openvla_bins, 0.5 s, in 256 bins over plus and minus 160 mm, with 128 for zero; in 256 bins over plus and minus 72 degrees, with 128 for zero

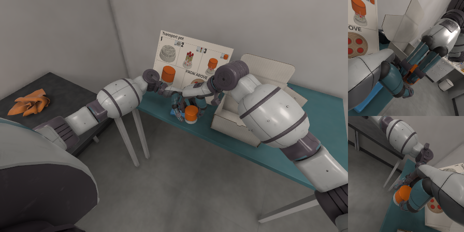R 77 -23 722, 1 64 77, -83 -42 36, 49, tips 21 22 153, 34 91 155, 9 91 154. L 73 -3 762, 34 93 -15, -92 30 -25, 43, tips 22 -15 154, 22 -102 155, 9 -54 93. Base. Head 29 50. Camera 674, 0 -64 -77

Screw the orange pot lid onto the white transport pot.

128 128 128 128 98 93 73 128 128 128 128 128 128 128 128 128 130 127 127 127 148 152 92 128 128 128 128 128 128 128 128 128 128 128 128 128 128
